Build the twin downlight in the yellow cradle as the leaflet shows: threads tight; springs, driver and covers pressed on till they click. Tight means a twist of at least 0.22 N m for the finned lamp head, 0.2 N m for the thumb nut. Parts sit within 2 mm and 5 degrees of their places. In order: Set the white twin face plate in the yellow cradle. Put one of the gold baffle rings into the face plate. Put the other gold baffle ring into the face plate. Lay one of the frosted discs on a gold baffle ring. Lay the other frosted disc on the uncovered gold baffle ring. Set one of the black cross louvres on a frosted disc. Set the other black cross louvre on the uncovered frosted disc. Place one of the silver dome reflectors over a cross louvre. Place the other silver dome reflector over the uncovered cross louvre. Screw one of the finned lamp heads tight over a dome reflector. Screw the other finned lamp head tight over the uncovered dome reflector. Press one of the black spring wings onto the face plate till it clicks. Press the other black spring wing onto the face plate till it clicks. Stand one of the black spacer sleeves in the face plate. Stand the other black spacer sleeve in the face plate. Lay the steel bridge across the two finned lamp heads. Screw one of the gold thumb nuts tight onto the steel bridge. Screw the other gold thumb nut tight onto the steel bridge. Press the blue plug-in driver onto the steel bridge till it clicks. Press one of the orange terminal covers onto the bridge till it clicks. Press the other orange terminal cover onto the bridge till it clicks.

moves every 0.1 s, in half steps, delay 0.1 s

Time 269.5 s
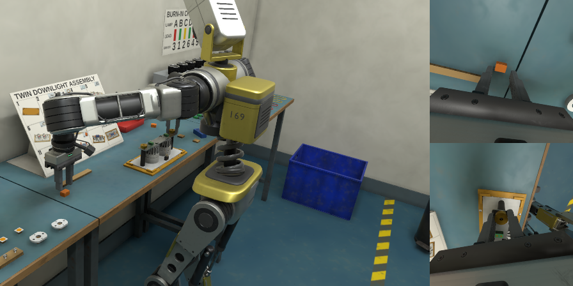C522 R472658637500600500597500478025e530600680 L398672530500600500462500407035e420587468

R500500500500552500500
hold
hold
R500500500500500500500
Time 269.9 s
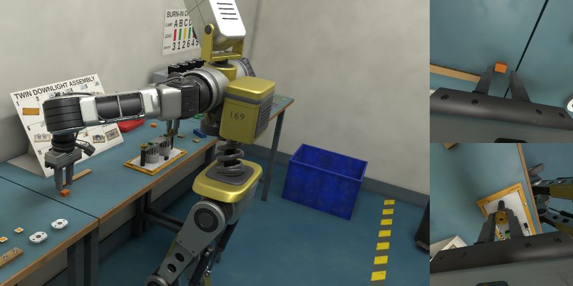C522 R472658637500600500580500441025e530601680 L398672530500600500462500407035e420587468

hold
R500500500500500500514
R500500500500500500510
hold
hold
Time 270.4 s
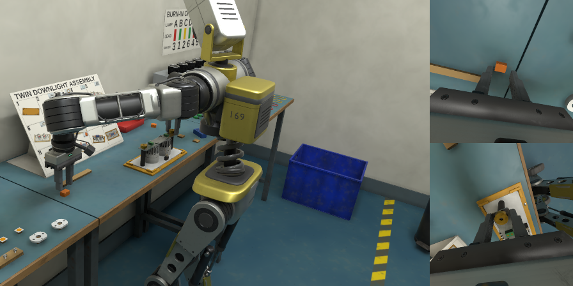C522 R472658637500600500580500440035e530601680 L398672530500600500462500407035e420587468

R500500500500488500500
R500500500500464500500
R500500500500434500500
R500500500500406500500
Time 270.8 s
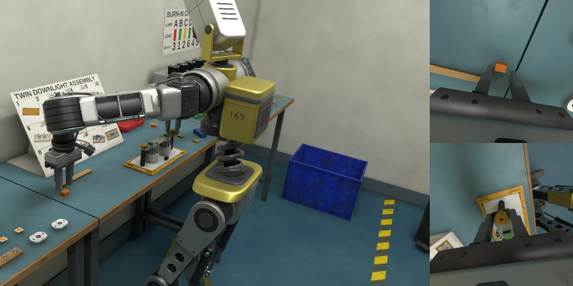C522 R472658637500600500590500457035e530601680 L398672530500600500462500407035e420587468

R500500500500390500500e497486503
R500500500500386500500
R500500500500384500500
R500500500500384500500
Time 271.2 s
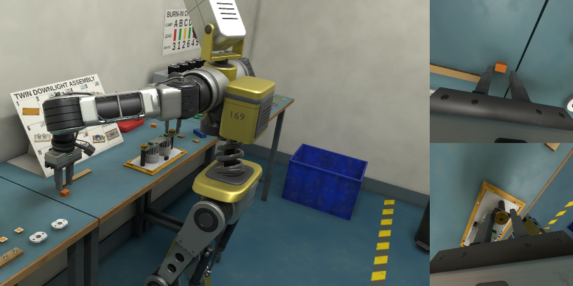C522 R472658637500600500593500536035e529598681 L398672530500600500462500407035e420587468

R500500500500384500500
R500500500500384500500
R500500500500384500500
R500500500500384500500
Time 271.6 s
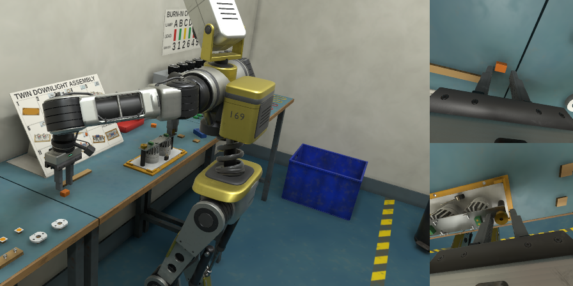C522 R472658637500600500532500595035e529598681 L398672530500600500462500407035e420587468

R500500500500384500500e497486503
R500500500500386500500
R500500500500386500500
R500500500500384500500
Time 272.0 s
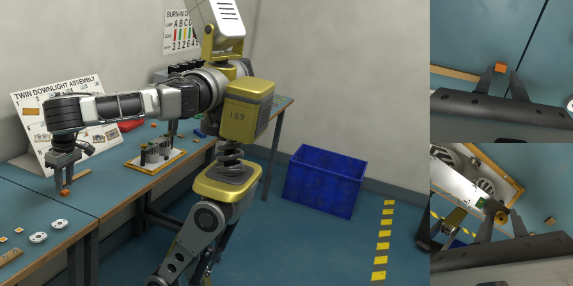C522 R472658637500600500449500586035e529596681 L398672530500600500462500407035e420587468

R500500500500384500500
R500500500500384500500
R500500500500384500500
R500500500500384500500
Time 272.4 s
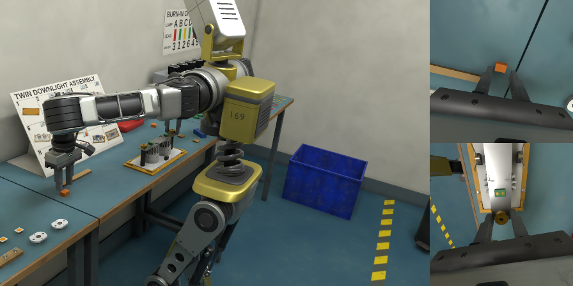C522 R472658637500600500401500515035e529595681 L398672530500600500462500407035e420587468

R500500500500384500500e496488501
R500500500500384500500
R500500500500384500500
R500500500500384500500
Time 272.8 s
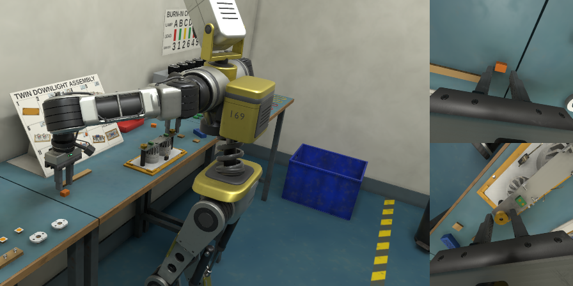C522 R472658637500600500425500434035e528593682 L398672530500600500462500407035e420587468

R500500500500398500500
R500500500502422499500
R500500500502450499466
R500500500500478500500
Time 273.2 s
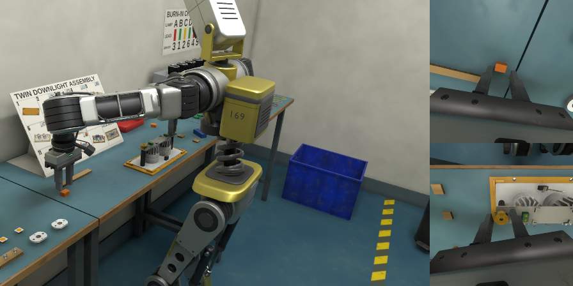C522 R472658637500600500483500401035e528593682 L398672530500600500462500407035e420587468

hold
R500500500500500500500
R500500500500512500500
R500500500500534500500
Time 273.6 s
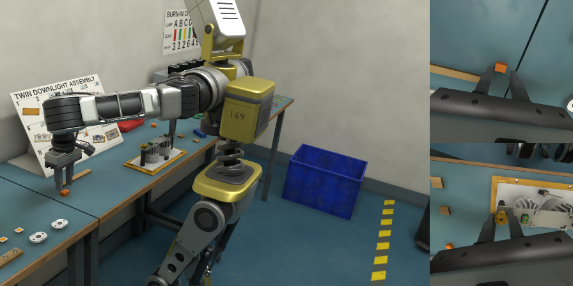C522 R472658637500600500488500401025e528593682 L398672530500600500462500407035e420587468

R500500500500564500500
R500500500500590500500e501498502
R500500500500604500500
R500500500500610500500
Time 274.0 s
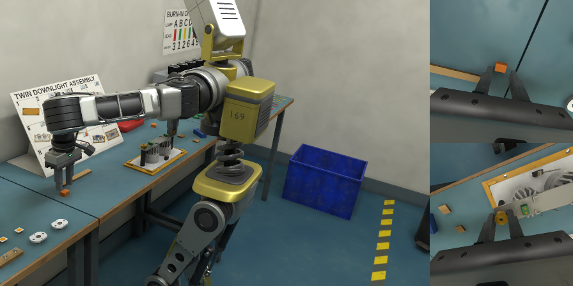C522 R472658637500600500439500421025e528593682 L398672530500600500462500407035e420587468

R500500500498612501500
R500500500499612503500
R500500500501610502500
R500500500500610500500
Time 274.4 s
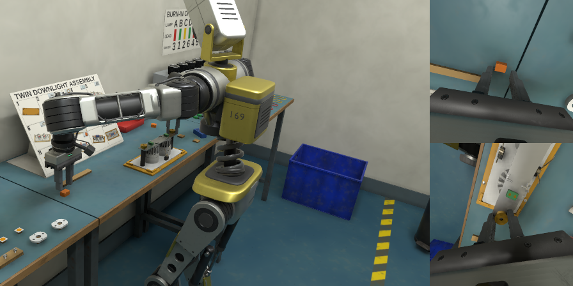C522 R472658637500600500400500493025e528594681 L398672530500600500462500407035e420587468

R500500500500610500500
R500500500500612500500e500500500
R500500500500612500500
R500500500500610500500
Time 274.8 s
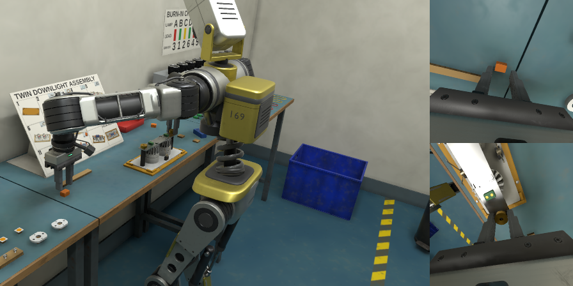C522 R472659637500600500428500569025e529595681 L398672530500600500462500407035e420587468

R500500500501610502500
R500500500501612502500
R500500500501612502500
R500500500500612500500e500502500
